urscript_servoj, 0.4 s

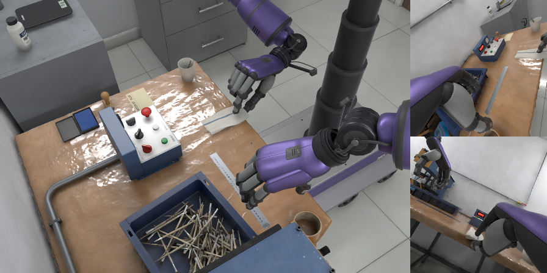R joints 36 24 -119 102 -58 -94 124, 484 -45 16, 69 23 -69, 71 0 70, 5, tips 26 60 218, 27 106 220, 11 76 130, -17 70 115, -37 68 104. L joints 60 67 -88 117 48 -38 30, 631 360 157, 0 0 -100, -82 57 0, 112, tips 26 -13 218, 37 -151 219, 7 -151 219, -22 -152 213, -48 -156 191. Torso joints 639. Camera 1043 774 1129, -27 -55 -79, -87 50 -5
servoj([0.6266, 0.4210, -2.0750, 1.7749, -1.0176, -1.6462, 2.1686]) # right
rq_move(247) # right
set_thumb([0.026, 0.060, 0.218]) # right
set_index([0.027, 0.106, 0.220]) # right
set_middle([0.011, 0.076, 0.130]) # right
set_ring([-0.017, 0.070, 0.115]) # right
set_little([-0.037, 0.068, 0.104]) # right
servoj([1.0489, 1.1691, -1.5368, 2.0478, 0.8357, -0.6678, 0.5266]) # left
rq_move(85) # left
set_thumb([0.026, -0.013, 0.218]) # left
set_index([0.037, -0.151, 0.219]) # left
set_middle([0.007, -0.151, 0.219]) # left
set_ring([-0.022, -0.152, 0.213]) # left
set_little([-0.048, -0.156, 0.191]) # left
set_torso([0.639])

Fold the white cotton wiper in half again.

servoj([0.6233, 0.4230, -2.0752, 1.7825, -1.0228, -1.6509, 2.1630]) # right
rq_move(254) # right
set_thumb([0.028, 0.082, 0.212]) # right
set_index([0.031, 0.083, 0.214]) # right
set_middle([0.011, 0.076, 0.125]) # right
set_ring([-0.017, 0.071, 0.110]) # right
set_little([-0.036, 0.069, 0.100]) # right
set_ring([-0.022, -0.153, 0.213]) # left
